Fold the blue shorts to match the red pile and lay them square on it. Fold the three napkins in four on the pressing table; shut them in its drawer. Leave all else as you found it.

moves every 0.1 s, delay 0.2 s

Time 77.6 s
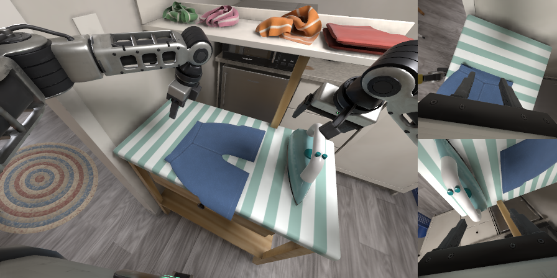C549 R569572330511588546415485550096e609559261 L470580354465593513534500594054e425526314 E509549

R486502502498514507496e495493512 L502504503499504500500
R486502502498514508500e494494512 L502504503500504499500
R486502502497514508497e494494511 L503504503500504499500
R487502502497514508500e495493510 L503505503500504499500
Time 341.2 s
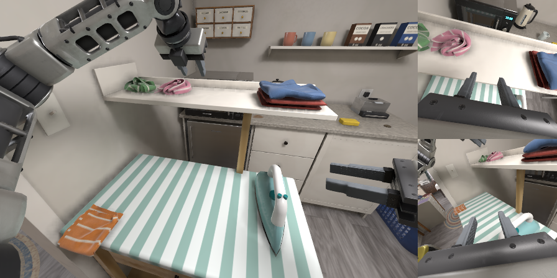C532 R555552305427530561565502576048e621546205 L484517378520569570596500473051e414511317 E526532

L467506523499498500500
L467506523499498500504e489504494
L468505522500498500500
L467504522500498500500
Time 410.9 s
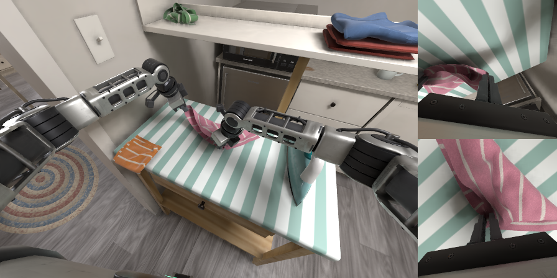C549 R509620349486595526580495560011e572557290 L473600382527589535465475590002e414554306 E509549

R504503502500500500495
R505503503
hold
R503504501
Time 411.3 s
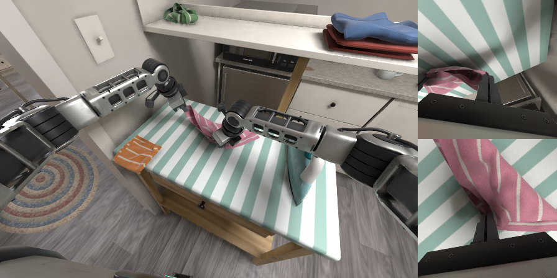C549 R510620350486595527580495560002e573557290 L473600382527589535465475590002e414554306 E509549

hold
hold
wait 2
R502498500 L500499499498497499500
R502491499499500500500 L500496498497495498500
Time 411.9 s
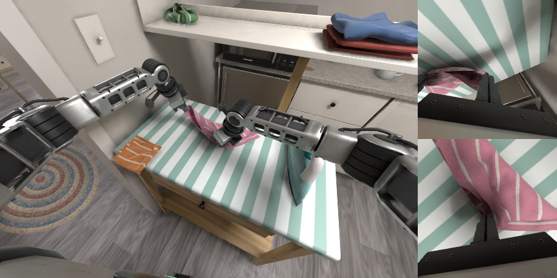C549 R511620350486595527580495560002e573557290 L473600383527589535465475590002e414554306 E509549

R501481499498500502500 L501493497497492496500
R501474499498500502500 L500491496496489495500
R502473498 L500490494495487494500
R503475498499499501500 L500489494494486494500
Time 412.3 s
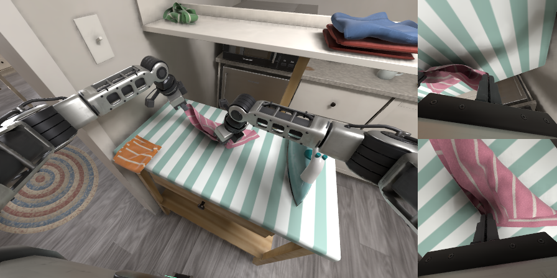C549 R511614350485596525580497560002e574556290 L473598381528590534455481587002e414553306 E509549

R503476498500497500500 L501489493494486494500
R504478497501496498500 L501489493494487493500
R504478496502496497500 L501489492493487493500
R504479496502495498500 L500489492493486494500
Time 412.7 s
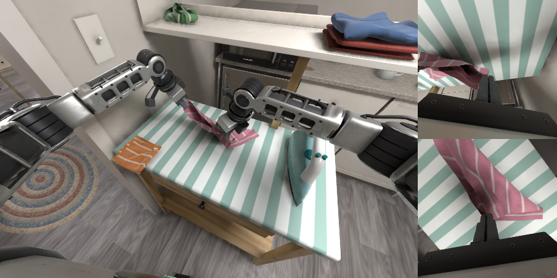C549 R513603349484596525578497562002e578551290 L473593378529590533437493577002e412553305 E509549

R505479496502495498500 L501488492493486494500
R505480495503495497500 L501488492494487493500
R504481494503495497500e508487500 L501489491494487493500
R505482493502495497500 L501489491493486494500
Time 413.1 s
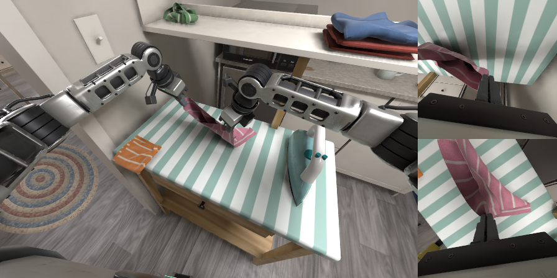C549 R515594347486595527573492568002e581547290 L474588375532590529422507562002e411553305 E509549

R506482492502495497500 L502488491493487494500e496496500
R506483492502495497500 L502487492493487493500
R505484492502496497500 L501487491493486493500
R505485492502496497500 L502487490494487494500
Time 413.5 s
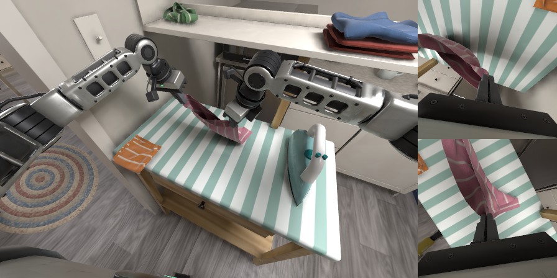C549 R517585344488595530567486572002e585541290 L474582371535590527412521543002e409552304 E509549

R507487491503495497500 L502488490494487494500
R507488490503495497500 L502488490493486493500
R506489489502495497500 L502487490493486493500
R506491489502495497500 L502487490493487494500
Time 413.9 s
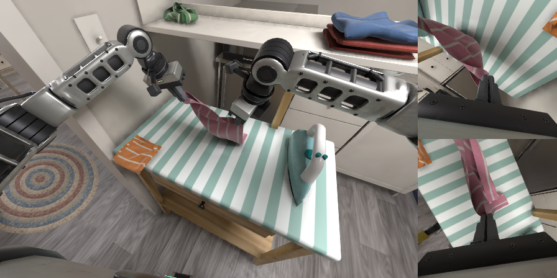C549 R520579340490594533561480576002e588538289 L475576367538589526408533522002e407551303 E509549

R506493489502496498500 L502488490494488494500
R506495489502496498500 L502488491495489494500
R505497492501497498500 L501491493495491496500
R504498495501498498500 L501494495496494497500
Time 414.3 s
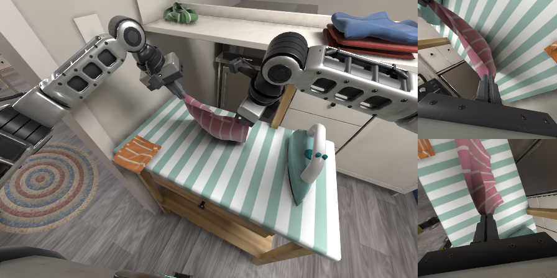C549 R522575335491593535555475579002e592536287 L476571362542587526410543500002e405551302 E509549

R502499497
L500499499500499500500
hold
hold
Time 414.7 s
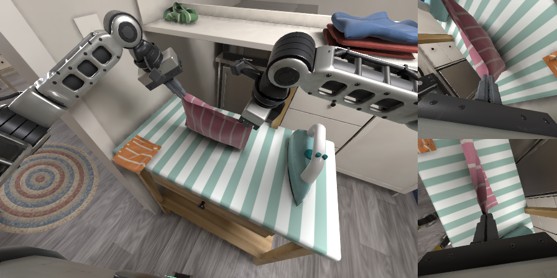C549 R524574333492593536553473581002e594535286 L476568360543587525412546491002e405551302 E509549

hold
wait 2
R501496499500499500500 L501496499499498499500
R503490497 L502491496497495498500
R505484494501498499500 L502485493496492497500
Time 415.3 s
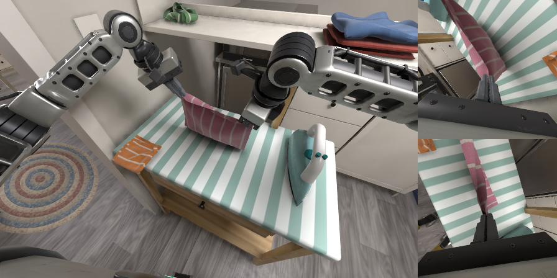C549 R524574333492593536553473581002e594535286 L476568360543587525412546491002e405551302 E509549

R505481492501498498500 L502481491495490497500
R505479490501498498500 L503479489494489496500
R505479488501497498500e507486496 L503479487493488496500
R506480487502497498500 L502481485493487496500
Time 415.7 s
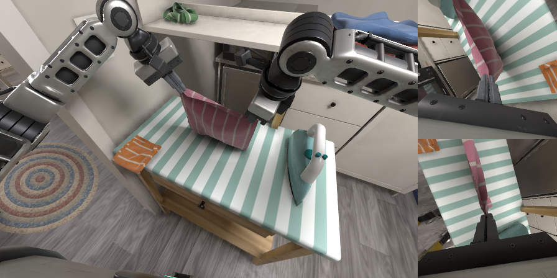C549 R526567330493592537550471582002e596532285 L477561357543586525416549476002e405549303 E509549

R505482486502498499500 L502482484493487495500
R504485485501498499500 L502485483493487495500
R503487484 L501486483493487496500
R503488482500499499500 L501487481493487496500
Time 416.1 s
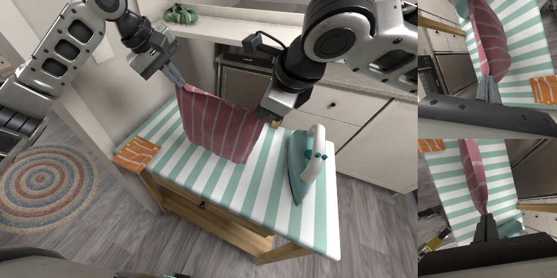C549 R528559324493591540546468583002e599527283 L478553350545586525426551456002e405547303 E509549

R503489481 L501488479493488496500
R503490479 L501489477493488496500
R501492477 L500491476492487496500e493496497
R499495475 L498494475493488496500
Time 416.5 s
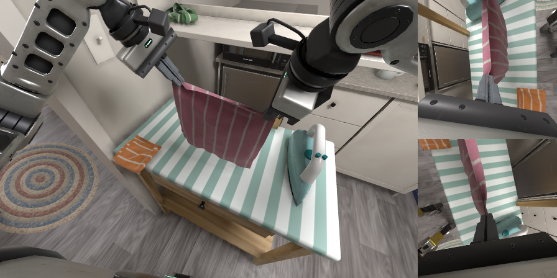C549 R529553316493591540545467583002e601524281 L479547341546586524440550437002e404546303 E509549

R497498475499500500500 L495498474494490497500
R493504475498500501500 L492504475496494498500
R490510477497500501500 L490510477
R490511482497499501500 L490512482
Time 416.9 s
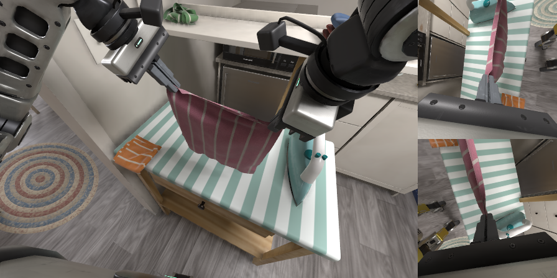C549 R528552305493592540545468583002e601522280 L478546330546585524454546424002e400545301 E509549

R493510487497499501500 L492510487
R497506492 L496505493
L499502498
R500500500
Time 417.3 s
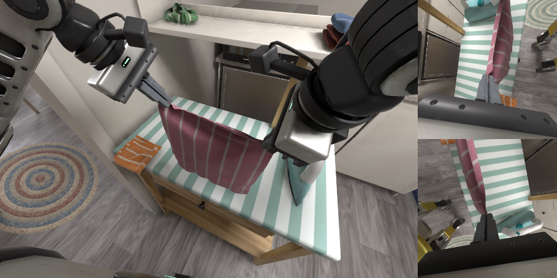C549 R525556298491593536545472585002e599523282 L474550322546585523455546423002e394547295 E509549

hold
hold
hold
hold
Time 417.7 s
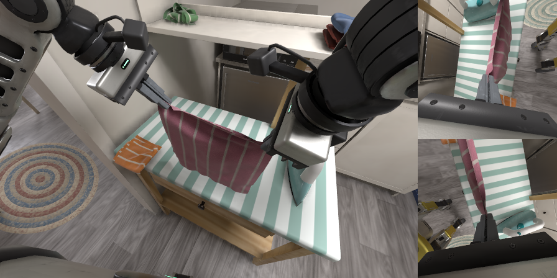C549 R524556297491593536545472585002e599524282 L474550322546585523454546423002e393548295 E509549

hold
hold
hold
hold
